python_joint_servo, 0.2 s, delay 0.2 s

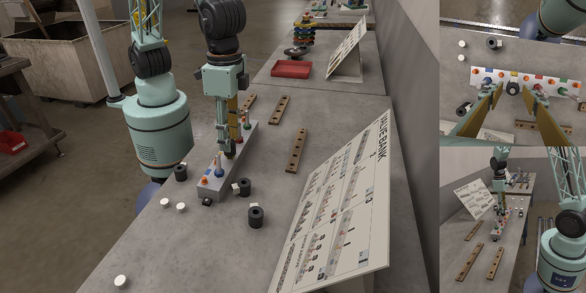R joints 121 20 129 0 31 149, -249 -464 123, 0 0 -100, 100 1 0, 58. Torso joints 37. Base. Camera -866 -736 582, 72 36 -59, 40 -91 -7
arm.servo_j([2.111, 0.344, 2.259, -0.006, 0.539, 2.593])
arm.gripper.move(0.058)
torso.move(0.037)
base.move(0.000, 0.000, 0.000)

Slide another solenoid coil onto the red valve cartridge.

arm.servo_j([2.140, 0.346, 2.112, -0.001, 0.682, 2.363])
